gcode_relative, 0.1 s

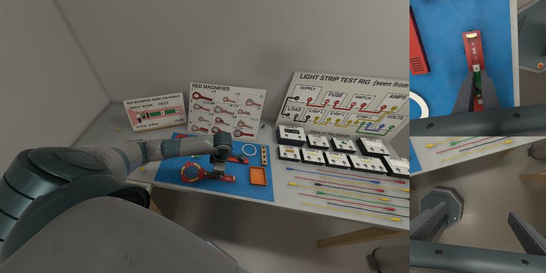R 449 -427 430, 0 0 -100, 0 -100 0, 128. L 458 184 26, 0 0 -100, -92 -39 0, 13. Base. Head 33 50. Camera 119 41 756, 54 35 -77, 55 -84 0

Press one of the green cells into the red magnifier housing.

T2 G91 G1 X-0.1 Y0.3 Z-1.2 A0.0 B0.0 C0.0 S8.4
